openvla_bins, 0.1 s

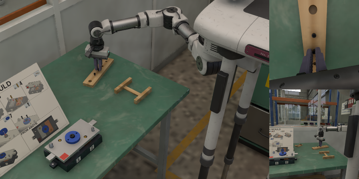R -183 -111 1831, -2 76 65, -98 -14 15, 9. Base. Camera 1935, 0 -76 -64

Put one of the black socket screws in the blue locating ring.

128 123 123 128 128 128 0 128 128 128
